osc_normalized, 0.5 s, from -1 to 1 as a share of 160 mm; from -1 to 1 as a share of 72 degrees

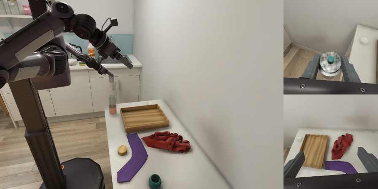R 350 -355 597, 74 7 -67, 1 -100 -9, 110. L 489 315 274, 80 6 -60, 7 -100 0, 43. Base. Camera 94 -989 794, 43 77 -47, 88 -47 5

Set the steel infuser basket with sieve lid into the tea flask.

[0.001, -0.005, -0.001, 0.000, 0.000, 0.000, -1.00, -0.001, -0.002, 0.000, 0.000, 0.000, 0.000, 0.40, -0.096, -0.273, 0.182]
